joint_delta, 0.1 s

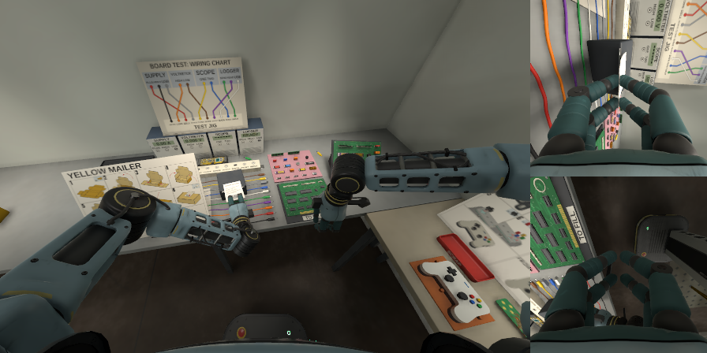R joints 110 49 -125 123 91 -66 -111, 390 -177 959, 0 0 -100, -100 0 0, 3, tips 19 -10 131, 19 9 131, -19 10 131, -19 -10 131. L joints 68 16 -125 90 -2 -92 -49, 541 120 864, 91 28 -32, 30 9 95, 0, tips 18 6 130, 19 -4 130, -19 -5 130, -19 6 130. Torso joints 760. Base. Head 0 48. Camera 135 0 1458, 66 0 -75, 0 -100 0

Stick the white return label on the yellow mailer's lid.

R500500500501499500501499t500500500i500500500m500500500r500500500 L530517513620508413475500t500487493i500520488m500521487r500477486 B500500500
